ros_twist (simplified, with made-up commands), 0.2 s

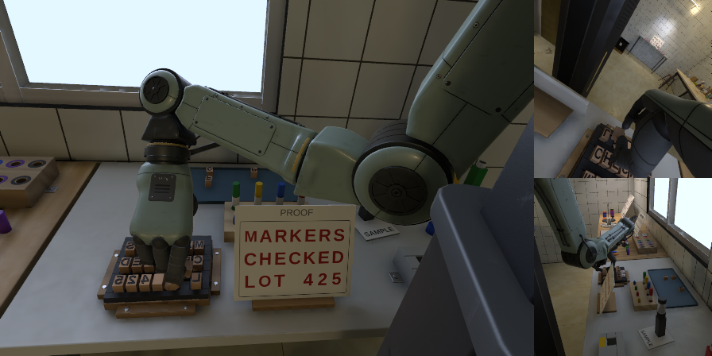R 83 380 69, 0 0 -100, -96 -27 0, 7, tips 23 38 128, 24 73 131, 8 54 76, -13 51 68. Base. Camera -239 199 470, 83 14 -54, 22 -97 8

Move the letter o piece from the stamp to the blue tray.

twist: {linear: {x: 0.014, y: 0.036, z: 0.042}, angular: {x: 0.09, y: 0.05, z: -0.34}}
gripper: {position: 0.000}
thumb: {thumb_x: 0.000, thumb_y: 0.000, thumb_z: 0.000}
index: {index_x: 0.000, index_y: 0.000, index_z: 0.000}
middle: {middle_x: 0.000, middle_y: 0.000, middle_z: 0.000}
ring: {ring_x: 0.000, ring_y: 0.000, ring_z: 0.000}
cmd_vel: {linear: {x: 0.000, y: 0.000}, angular: {z: 0.00}}
